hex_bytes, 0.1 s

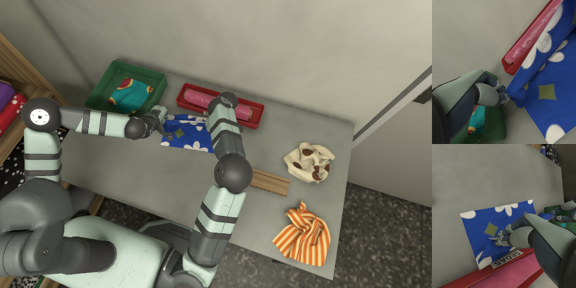R 12 882 457, 37 90 22, -89 41 -21, 0, tips 11 35 106, 18 41 105, 1 42 107, -10 38 102. L -211 883 502, 0 99 15, -20 14 -97, 0, tips 9 -36 104, 17 -41 105, 3 -42 106, -11 -39 102. Base. Camera 957, -1 91 41, 100 1 0

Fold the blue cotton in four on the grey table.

81881180D800800800FFF8008008008008008008008008008008008007FF82081780B7FB801FFF800800800800800800800800800800800800800800800
